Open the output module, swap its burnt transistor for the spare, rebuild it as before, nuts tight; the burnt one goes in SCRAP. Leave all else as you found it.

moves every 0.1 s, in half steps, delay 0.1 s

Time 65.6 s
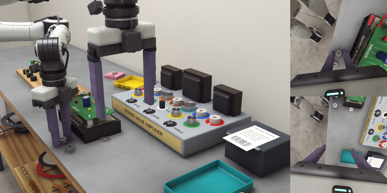C521 R487571412500600500583500556107e434505358 L436616461500600500550500587034e422550535

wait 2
L500464500500548500500
L500428500500596500500
L500414500502612499500
L498416501502612499500
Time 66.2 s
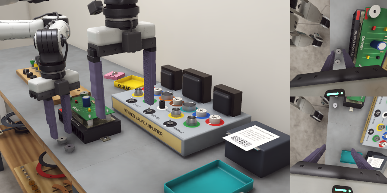C521 R487571412500600500583500556107e434504358 L436606461500600500583500556034e422543535

L499426510500614500500
L499438522500614500500
L498456542502614499500e480464532
L497474559502614499500e468470551
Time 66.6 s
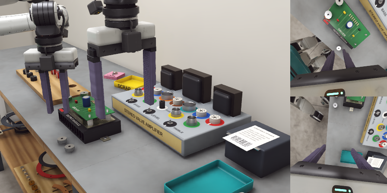C521 R487571412500600500583500556107e434505358 L436591465501600499597499474034e420536539

L495488571501614502500e461494562
L494498581501614502500
L494502584502614499500
L494502584502614499500
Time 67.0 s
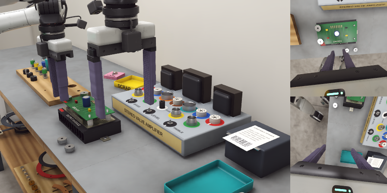C521 R487571412500600500583500556107e434505358 L435588481500600500543499410034e411538553

L494502581502614499500
L496508573501614502500e446510550
L497522552503616501500e457496537
L499534529502608499500e472504523
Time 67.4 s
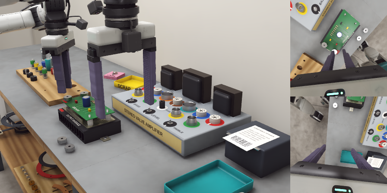C521 R487571412500600500583500556107e434505358 L434590498500600499461500408034e400540563

L500532512500566500500e490512506
L499524503501524502500
L500520500
L500520500500500500466
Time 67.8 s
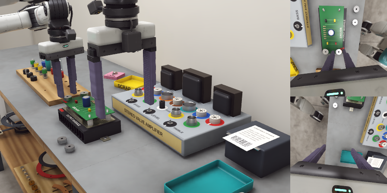C521 R487571412500600500583500556107e434505358 L434596500500600500427500432034e398543565

L500512500
hold
hold
hold
